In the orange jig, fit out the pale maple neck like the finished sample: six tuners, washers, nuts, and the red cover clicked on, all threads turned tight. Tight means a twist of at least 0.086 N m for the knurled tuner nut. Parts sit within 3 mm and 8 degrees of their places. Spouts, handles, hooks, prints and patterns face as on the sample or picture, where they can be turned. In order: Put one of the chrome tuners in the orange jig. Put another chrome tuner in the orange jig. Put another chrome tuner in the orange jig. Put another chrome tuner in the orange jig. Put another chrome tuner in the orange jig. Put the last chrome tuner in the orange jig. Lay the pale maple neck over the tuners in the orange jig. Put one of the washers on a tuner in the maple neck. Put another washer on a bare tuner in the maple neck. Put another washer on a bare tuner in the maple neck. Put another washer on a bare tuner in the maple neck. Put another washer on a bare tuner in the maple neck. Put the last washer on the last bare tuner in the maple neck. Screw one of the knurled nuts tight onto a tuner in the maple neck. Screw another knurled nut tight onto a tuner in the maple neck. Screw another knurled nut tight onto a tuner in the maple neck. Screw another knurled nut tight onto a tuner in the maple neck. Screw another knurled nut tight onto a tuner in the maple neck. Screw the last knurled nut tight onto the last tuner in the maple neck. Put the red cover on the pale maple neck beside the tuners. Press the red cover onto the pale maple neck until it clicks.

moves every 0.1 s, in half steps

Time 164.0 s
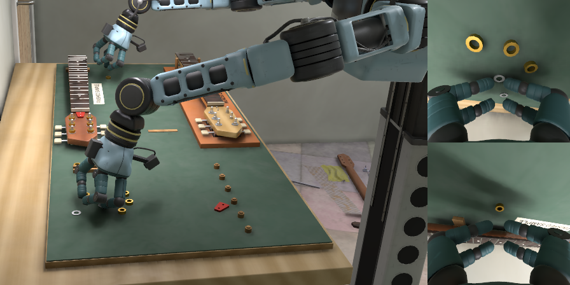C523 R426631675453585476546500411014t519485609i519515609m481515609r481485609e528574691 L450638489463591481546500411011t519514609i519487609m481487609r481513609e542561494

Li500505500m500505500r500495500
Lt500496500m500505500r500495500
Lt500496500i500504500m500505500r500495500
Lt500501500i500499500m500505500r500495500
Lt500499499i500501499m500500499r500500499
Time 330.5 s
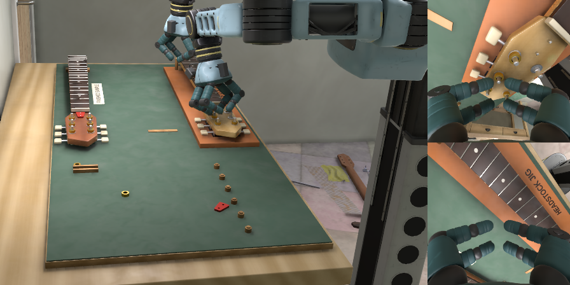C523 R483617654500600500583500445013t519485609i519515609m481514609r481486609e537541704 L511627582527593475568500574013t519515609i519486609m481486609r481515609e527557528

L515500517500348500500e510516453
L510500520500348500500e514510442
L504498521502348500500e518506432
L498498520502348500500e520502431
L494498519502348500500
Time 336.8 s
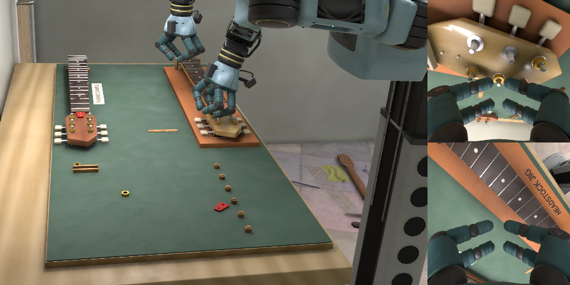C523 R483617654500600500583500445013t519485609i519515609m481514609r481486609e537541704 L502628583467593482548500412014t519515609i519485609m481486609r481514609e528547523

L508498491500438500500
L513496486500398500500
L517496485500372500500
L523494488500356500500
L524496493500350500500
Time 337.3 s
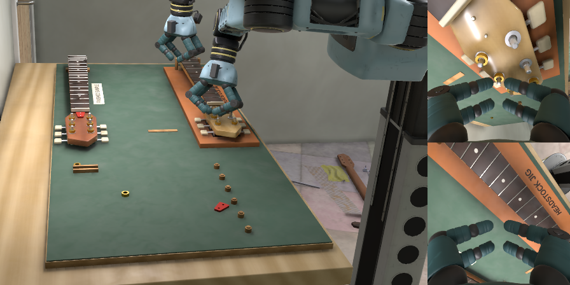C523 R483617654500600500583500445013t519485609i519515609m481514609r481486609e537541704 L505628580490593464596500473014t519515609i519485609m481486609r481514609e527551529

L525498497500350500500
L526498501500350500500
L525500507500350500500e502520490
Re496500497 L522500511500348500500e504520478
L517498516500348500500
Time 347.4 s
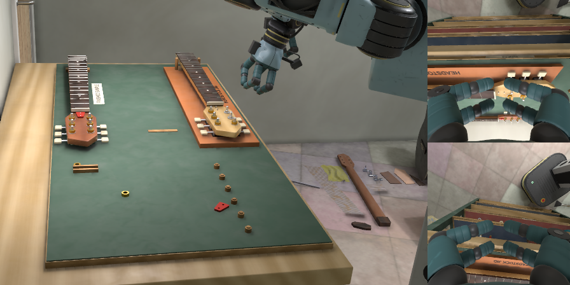C523 R554617678500600500535500406013t519485609i519515609m481514609r481486609e627541687 L528620608463593494517500401013t519514609i519486609m481486609r481514609e515544547

hold
hold
hold
hold
hold
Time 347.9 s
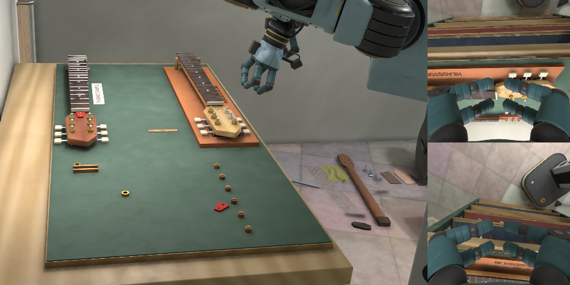C523 R554617678500600500535500406013t519485609i519515609m481514609r481486609e628541687 L528620608463593494517500401013t519514609i519486609m481486609r481514609e515544547

hold
hold
hold
L495500487506488499500
L489500471512474500500t500502500i500498500m500498500r500503500
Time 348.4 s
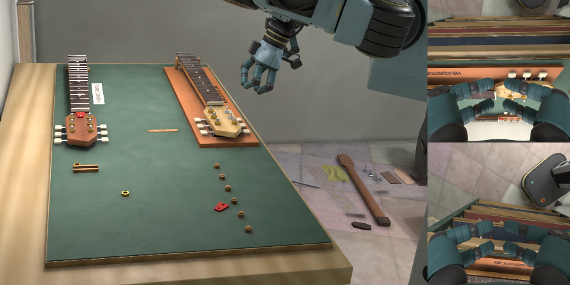C523 R554617678500600500535500406013t519485609i519515609m481514609r481486609e628541687 L528620607464593494520501402013t519514609i519486609m481486609r481514609e515544547

L479500451522456500500
L470500435529440500500m500498500
L463502419537422497500
L457504408542408494500
L457506399546398493500
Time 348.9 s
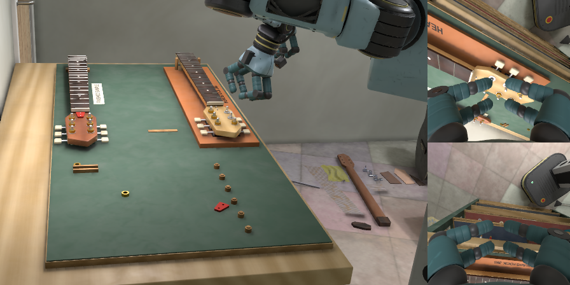C523 R554617678500600500535500406013t519485609i519515609m481514609r481486609e628541687 L521620593467594499564522427016t519516609i519484609m481484609r481517609e510544530

L456508397547394491500
L458510398545390491500
L459510400545388489500
L460510404544388486500
L460510406544388486500
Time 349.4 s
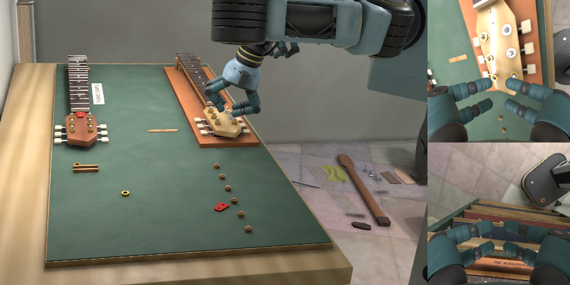C523 R554617678500600500535500406013t519485609i519515609m481514609r481486609e628541687 L512622572472596507596528504017t519516609i519484609m481483609r481517609e511550498

L459510410540388484500
L458508414540388482500
L457508418539388479500
L455506419537388477500
L453504421535388477500
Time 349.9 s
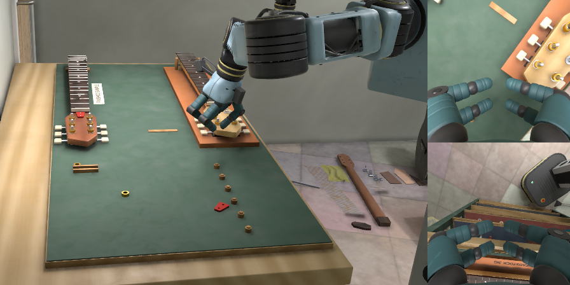C523 R554617678500600500535500406013t519485609i519515609m481514609r481486609e628541687 L503624555478596515562502578017t519516609i519484609m481483609r481517609e524556474

L452504423534388474500
L448504424534388474500
L448504426532388472500
L442502425533388470500
L439502426531388468500
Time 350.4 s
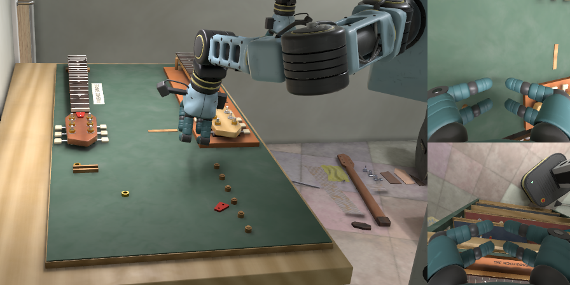C523 R554617678500600500535500406013t519485609i519515609m481514609r481486609e628541687 L492625539483596523483475595017t519516609i519484609m481483609r481517609e537557462

L436502424530390465500
L434502423528390463500e520504490
L430504421526390462500e511506494
L428506420526390460500e502506500
L429508418524392460500e493502505
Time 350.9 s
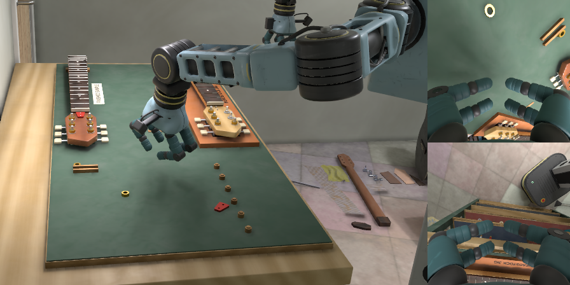C523 R554617678500600500535500406013t519485609i519515609m481514609r481486609e628542687 L477626523488594531415475546017t519516609i519484609m481483609r481517609e542557459

L431510419522396460500e486498509
L437514426518408463500e479498514
L446518436515422468500
L459520449511440476500
L471522461508456481500
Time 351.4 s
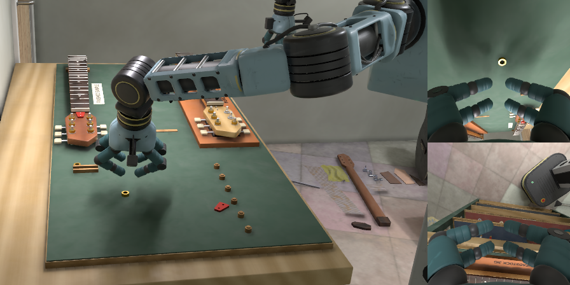C523 R554617678500600500535500406013t519485609i519515609m481514609r481486609e628541687 L465630509492593537401497486017t519516609i519484609m481483609r481517609e538557462

L484516476504474489500
hold
hold
hold
hold
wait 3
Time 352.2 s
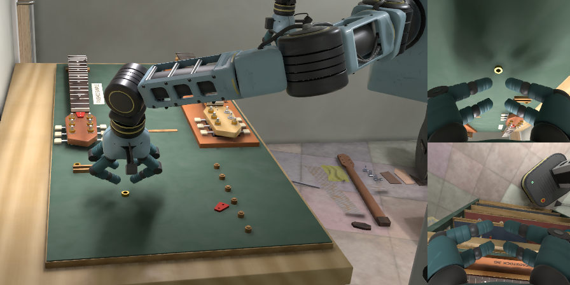C523 R554617678500600500535500406013t519485609i519515609m481514609r481486609e628541687 L463632507492593537402500479017t519516609i519484609m481483609r481517609e537557463

hold
L504498503
L505498505
hold
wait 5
L502508502498500500500
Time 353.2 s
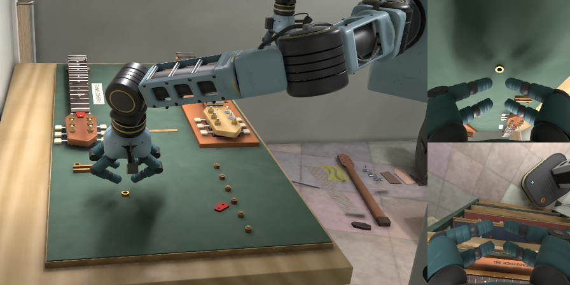C523 R554617678500600500535500406013t519485609i519515609m481514609r481486609e628541687 L464632508492593537402500479017t519516609i519484609m481483609r481517609e537557463

L499518504
L499528504
L502530502
L502524502
L504518501
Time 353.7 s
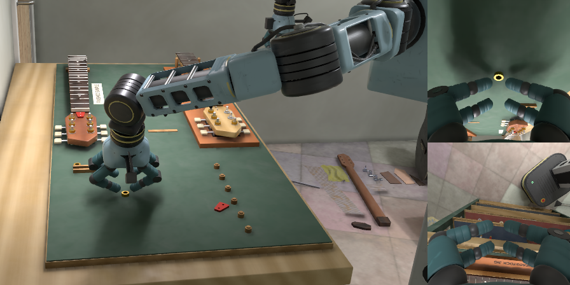C523 R554617678500600500535500406013t519485609i519515609m481514609r481486609e628541687 L463637508493593536402501479017t519516609i519484609m481483609r481517609e535558464

hold
hold
L502498500500500502500
Lt500495500i500505500m500505500r500495500
hold
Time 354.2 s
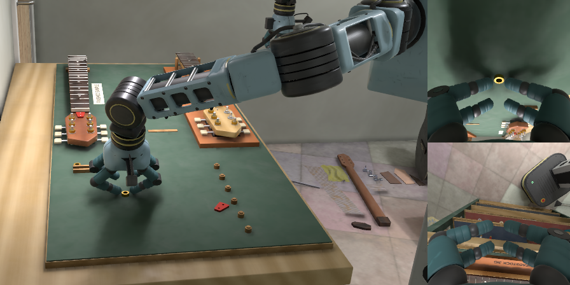C523 R554617678500600500535500406013t519485609i519515609m481514609r481486609e628541687 L463638508492593536402500479012t519514609i519486609m481486609r481515609e535558464

Lt500495500i500505500m500505500
Lt500495500i500505500m500505500r500495500
Lt500495500i500505500m500505500
Lt500501500i500499500m500505500r500495500
Lm500505500r500495501
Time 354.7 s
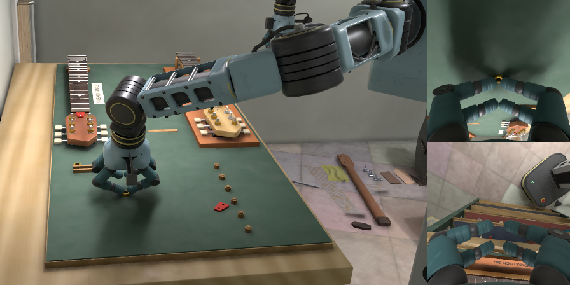C523 R554617678500600500535500406013t519485609i519515609m481514609r481486609e628541687 L463638508492593536402500479005t519510609i519489609m481493609r481508609e535558464

hold
Lt500498500i500503499m500501499r500500499
Lt500496499i500505498m500502497r500498497
Lt500497499i500504498r500499497
Li500504498r500498498
Lm500502498
Lt500497498i500505497
Lm500503498
hold
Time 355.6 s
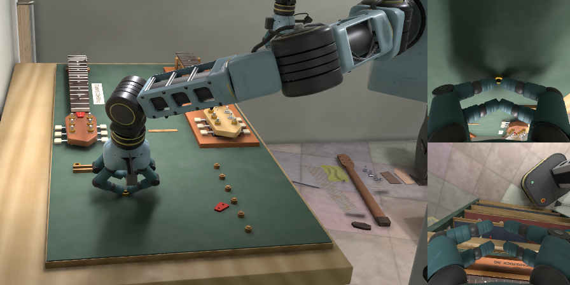C523 R554617678500600500535500406013t519485609i519515609m481514609r481486609e628541687 L463638508492593536402500479004t519510609i519489609m481494608r481507608e535558464

hold
L504488503
L507476507500498500500
L514460521500496500500
L525450538500492500500
L539444561500488500500
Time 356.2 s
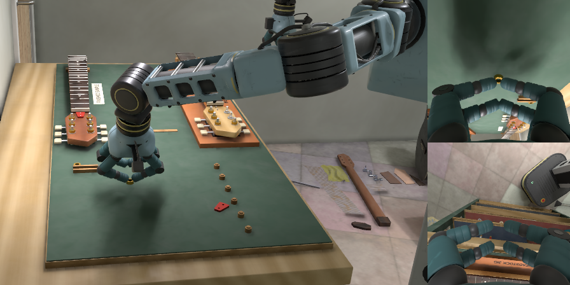C523 R554617678500600500535500406013t519485609i519515609m481514609r481486609e628541687 L465632512491593536403500476004t519510609i519489609m481494608r481507608e537557463

L551442582498486500500
L561448600498484500500t500496498i500506496m500503498r500497498
L568454610500482500500i500507495m500504497r500496497
L572462617500480498500t500496497r500495497
L574468619500478498500
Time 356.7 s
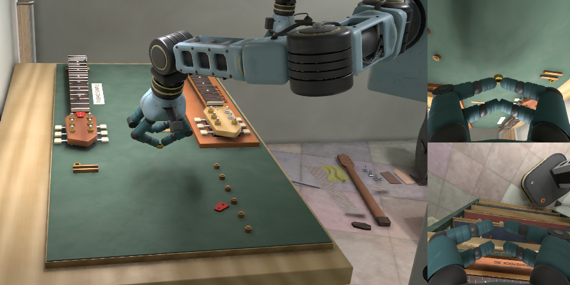C523 R554617678500600500535500406013t519485609i519515609m481514609r481486609e628541687 L478622534486593533407499463004t519510609i519489609m481495608r481506608e539557461

L573474621500478498500t500495497i500508495m500504497
L573480621502478500500
Re498502500 L575484621502478500500e443488548
L576488619502478500500e435484560
L576490619502478500500e427478577
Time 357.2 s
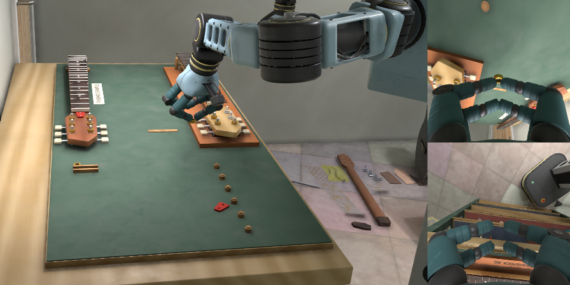C523 R554617678500600500535500406013t519485609i519515609m481514609r481486609e628542687 L493618559481593530414499449004t519510609i519489609m481495608r481506608e529555469

L576494619502478500500
L576498619502478498500
L573500615502478500500
L567504603504480501500
L559506590504484501500e457494610
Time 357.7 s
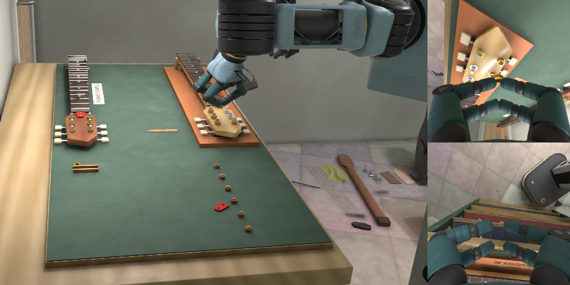C523 R554617678500600500535500406013t519485609i519515609m481514609r481486609e628542687 L507619583476593527423499436004t519510609i519489609m481495608r481506608e514552491

L545510570504488501500
L533510550502490498500
L519508528
Lt500497497i500506496m500503498r500498498
Lt500498498i500504497m500501499r500499499
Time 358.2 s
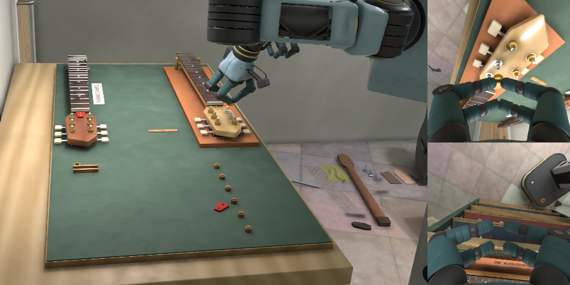C523 R554617678500600500535500406013t519485609i519515609m481514609r481486609e628542687 L513620592475593527427500432004t519510609i519489609m481495608r481507608e510552504

hold
hold
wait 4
L501500496
hold
hold
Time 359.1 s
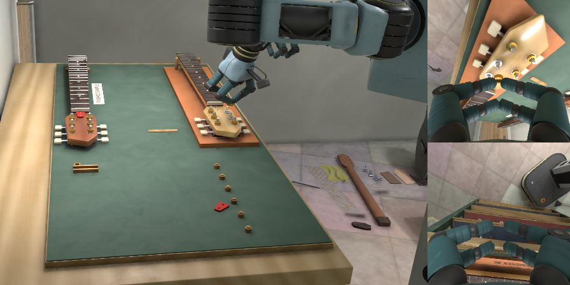C523 R554617678500600500535500406013t519485609i519515609m481514609r481486609e628542687 L512620592475593527427500432004t519510609i519489609m481494608r481507608e510552504

hold
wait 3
L503506496
L507514497
L507518497
L504518499
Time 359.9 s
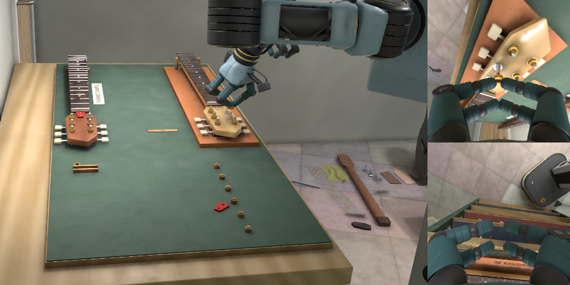C523 R554617678500600500535500406013t519485609i519515609m481514609r481486609e628542687 L513623591475593527427500432004t519510609i519489609m481494608r481507608e510553504

L502514498
L500514498
L500514498
L502516498
L502516498
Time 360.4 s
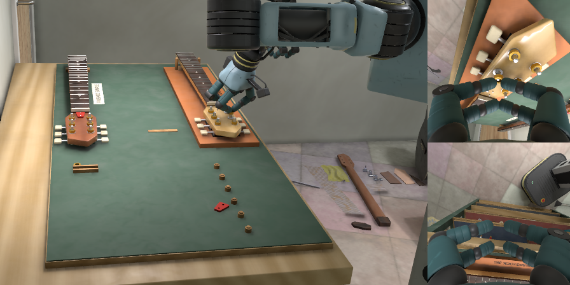C523 R554617678500600500535500406013t519485609i519515609m481514609r481486609e628542687 L513626591475593527427500432004t519510609i519489609m481494608r481507608e509555504

L502514498
hold
hold
hold
L506500501502530502500m500502499
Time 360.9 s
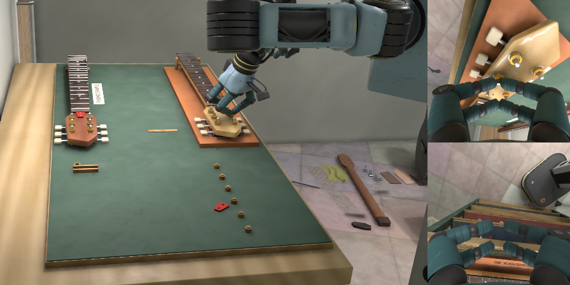C523 R554617678500600500535500406013t519485609i519515609m481514609r481486609e628542687 L513628591475593527426500432004t519510609i519490609m481494608r481507608e509556505

L509500504502562502500i499505497e504492478
Re498496500 L515500505502602500500e509488467
Re496496499 L520500504500628500500t500497499m500503498r500497498e508486471
Re496500499 L522500500500644500500t500496498i499506496m500504497e506492481
L521500498500650500500m500505497r500496497
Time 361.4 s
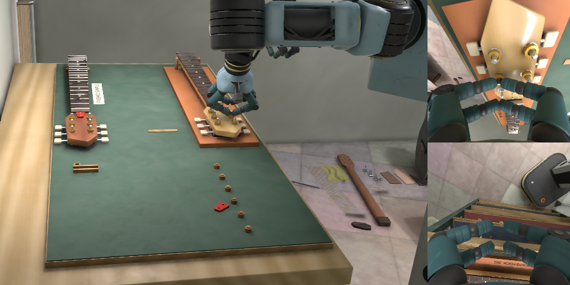C523 R554617678500600500535500406013t519485609i519515609m481514609r481486609e628541687 L517628592501593536400499505004t519510609i519490609m481495608r481507608e511554500

L520500494502652498500t500495497i499507495m500505496r500495496
L520500490502652498500i499508494m500506496r500494496
L517500485502652498500
L516500483500654498500t500495497
L510500480500654498500i499509494
